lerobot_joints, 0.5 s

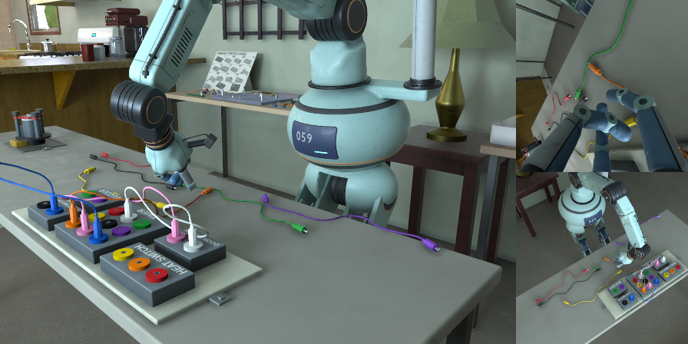R joints -1 60 77 -19 74 -3, 416 -66 770, -58 -33 -74, 74 16 -65, 23, tips 0 29 103, 13 8 146, -13 7 146. Torso joints 271. Base. Camera 977 730 1068, -67 -68 -28, -71 70 -1
{"j1.pos": -1.5, "j2.pos": 60.1, "j3.pos": 77.0, "j4.pos": -19.1, "j5.pos": 74.2, "j6.pos": -2.8, "grip.pos": 16, "thumb_x.pos": 0.0, "thumb_y.pos": 28.5, "thumb_z.pos": 102.6, "index_x.pos": 13.1, "index_y.pos": 8.0, "index_z.pos": 146.4, "middle_x.pos": -12.8, "middle_y.pos": 7.3, "middle_z.pos": 146.3, "t1.pos": 270.7, "forward.pos": 0.0, "left.pos": 0.0, "turn_left.pos": 0.0}

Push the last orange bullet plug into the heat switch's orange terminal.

{"j1.pos": 1.1, "j2.pos": 68.0, "j3.pos": 67.5, "j4.pos": -14.0, "j5.pos": 85.1, "j6.pos": -11.1, "grip.pos": 16, "thumb_x.pos": 0.0, "thumb_y.pos": 28.5, "thumb_z.pos": 101.9, "index_x.pos": 13.0, "index_y.pos": 8.1, "index_z.pos": 146.4, "middle_x.pos": -13.0, "middle_y.pos": 7.3, "middle_z.pos": 146.4, "t1.pos": 270.7, "forward.pos": -0.2, "left.pos": -0.1, "turn_left.pos": 0.0}
